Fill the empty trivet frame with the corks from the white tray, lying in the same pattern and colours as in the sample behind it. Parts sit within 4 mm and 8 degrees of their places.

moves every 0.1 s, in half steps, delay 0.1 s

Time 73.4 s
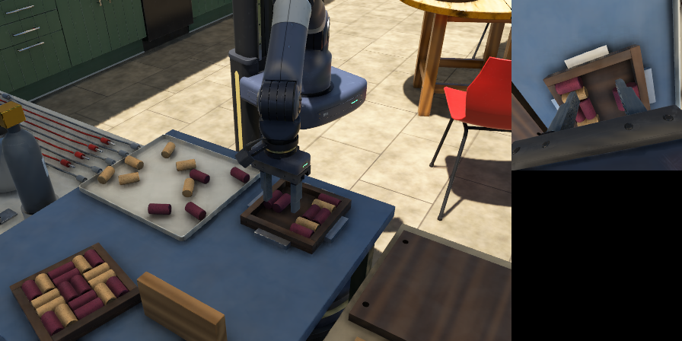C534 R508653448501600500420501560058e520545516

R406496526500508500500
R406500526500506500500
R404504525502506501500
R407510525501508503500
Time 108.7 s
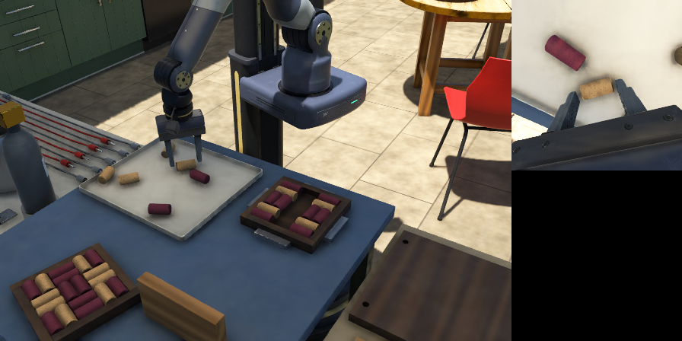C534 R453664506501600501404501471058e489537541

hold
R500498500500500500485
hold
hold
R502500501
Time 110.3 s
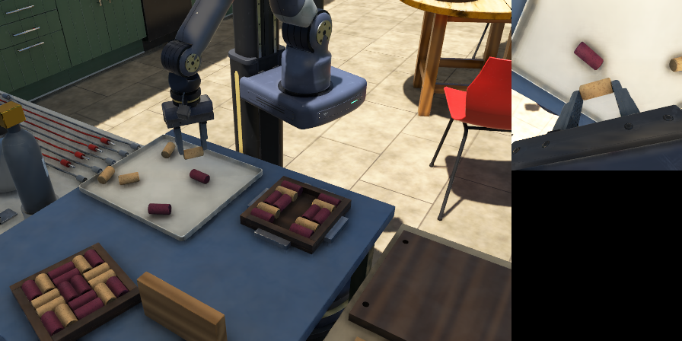C534 R461652502500600501408500461047e498530544

R594486451501478498500
R596492452501476498500
R599496451498476499500
R599500451498476499500
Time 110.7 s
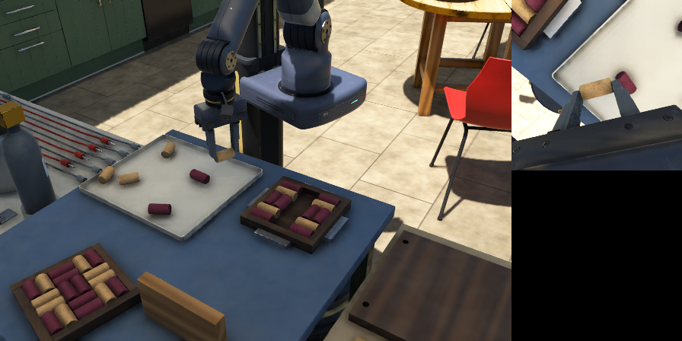C534 R481649492500600502416501445047e509528541

R597502450500476500500
R594506451501476498500
R596510452499476497500
R596514452498476499500
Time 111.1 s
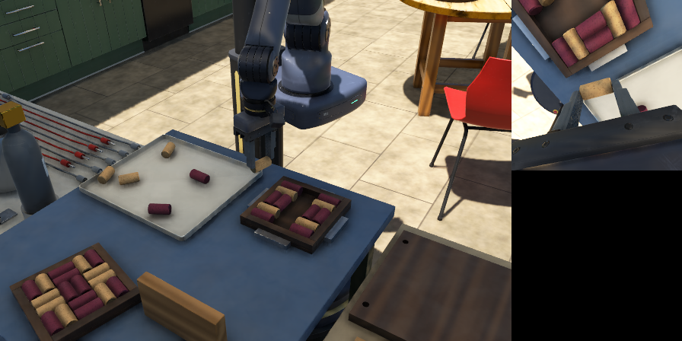C534 R502649481499600502428501431047e519529536

R590520456498476499500
R569524465498478499500
R542524479500484500500
R519514489501490498500
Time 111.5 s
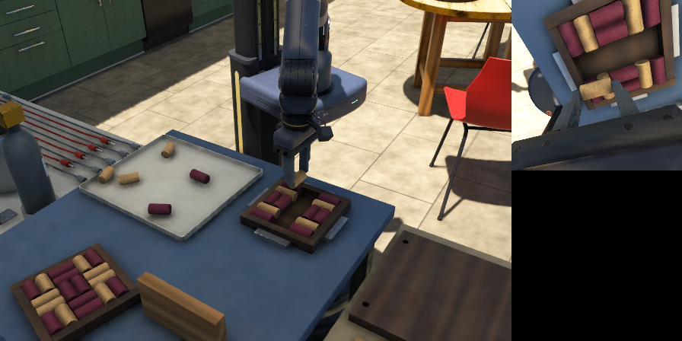C534 R521654472499600501441500419047e527533528

R505504498
R499498502498500499500
hold
hold
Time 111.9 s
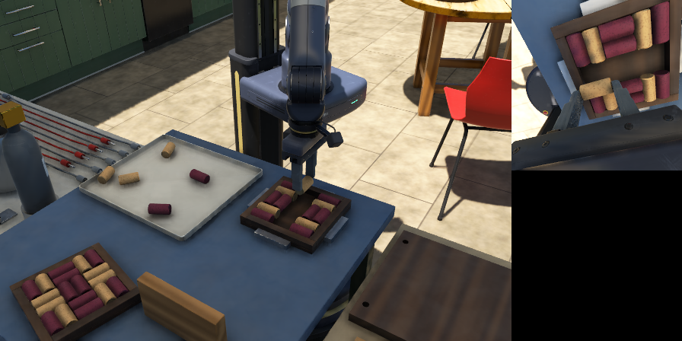C534 R523655470500600501445501417047e528534526

hold
hold
R499500502
hold
hold
R499498502
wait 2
R497512501
R496524500
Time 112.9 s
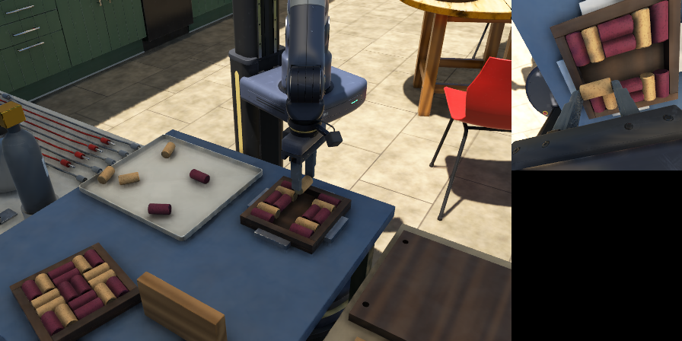C534 R523655470500600501445500417047e528534527

R498528499
R500528500
R501520503
R501512503
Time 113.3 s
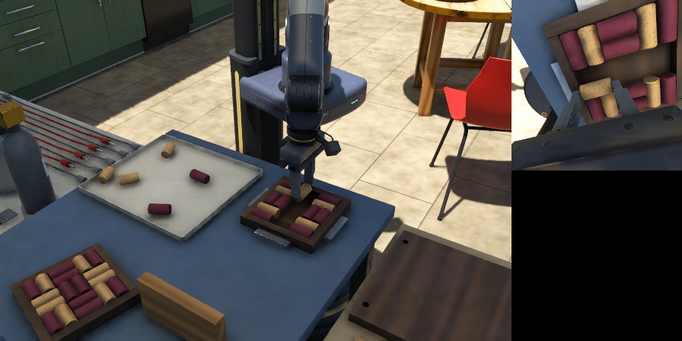C534 R523661470500600501445501417047e527537523

R501504503
hold
hold
R500500500500502500510
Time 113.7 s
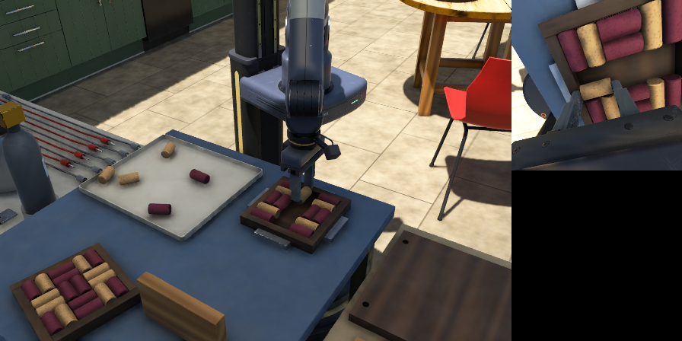C534 R523663470500600500445500417047e527538522

R500500500500502500507
hold
hold
R499496502500500500504
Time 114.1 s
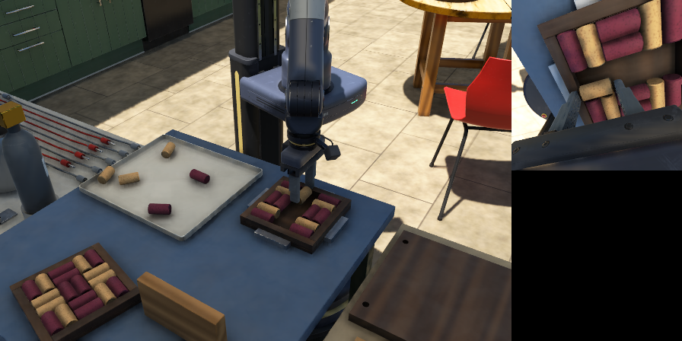C534 R523663470500600500444500417054e527538522

R499488502
R496476503500498500500
R474468507500496500500
R446466513500494500500
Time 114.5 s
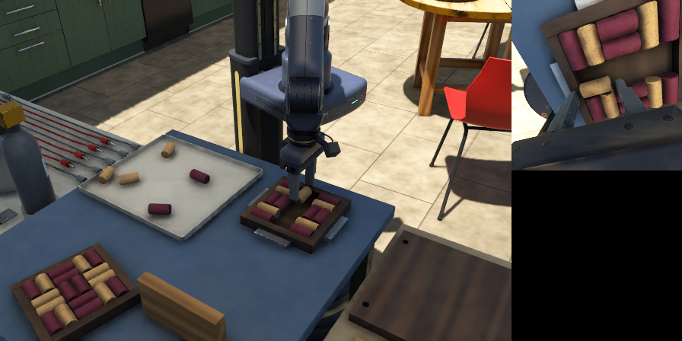C534 R522660470500600500444500417058e527536524

R419470519500492500500
R400476525500490500500
R391482525500490500500
R391488525502490501500
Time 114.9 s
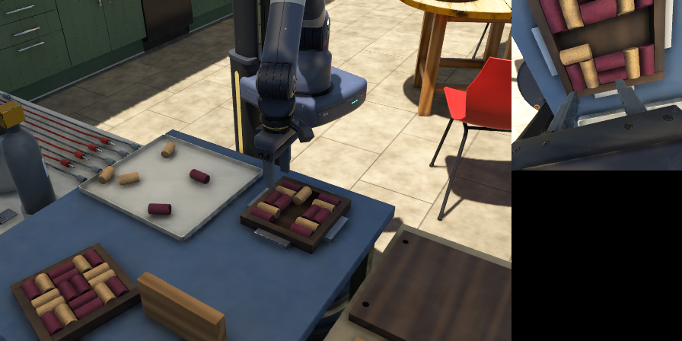C534 R506654474500600500450500414058e520533529

R391492525501490503500
R393494526499490502500
R391496525499490502500
R391496525501490503500
